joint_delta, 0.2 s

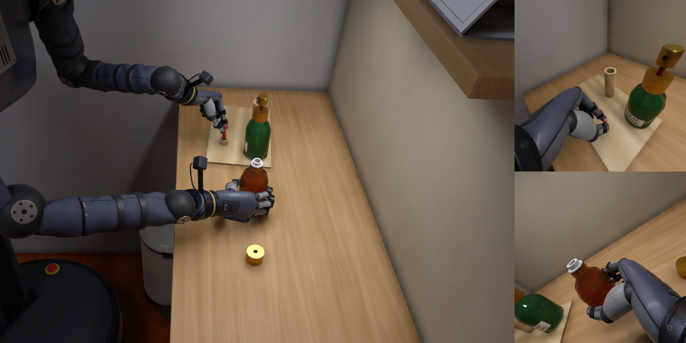R joints 43 -7 -70 46 -125 0 -118, 592 244 61, -1 94 -34, 100 1 0, 59, tips 15 10 124, 21 83 125, 4 85 125, -13 84 121, -28 80 110. L joints -15 23 6 123 -16 -83 104, 427 427 68, 53 -1 -84, -1 -100 0, 0, tips 15 -33 125, 17 -50 125, 7 -44 71, -10 -40 63, -21 -39 56. Torso joints 796. Base. Camera 843 -598 865, -21 73 -65, 92 37 11

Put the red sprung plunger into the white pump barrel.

R501500497499502499502485t501538491i499479497m501487498r500494500l500500500 L509503506517508477487500t502486496i501507497m500500497r500500498l500499498
